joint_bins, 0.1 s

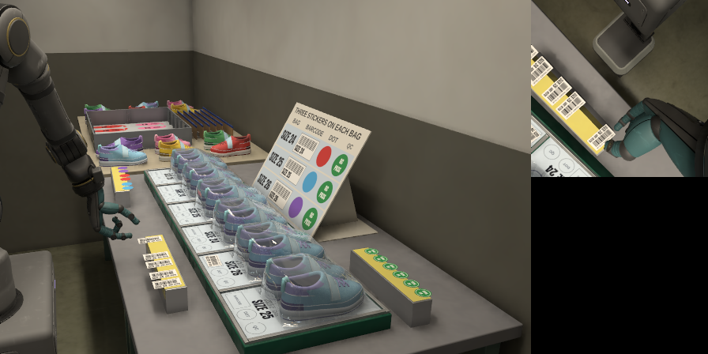R joints -45 19 17 125 -48 35 -80, 332 272 54, 87 0 -49, -49 0 -87, 11, tips 13 23 104, 13 56 105, 5 37 63. Torso joints 537. Base. Camera 217 -812 505, 35 89 -30, 93 -36 1

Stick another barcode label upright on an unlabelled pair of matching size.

127 133 126 126 124 127 132 35 128 128 128 128 128 128 128 128 128 128 128 128 128
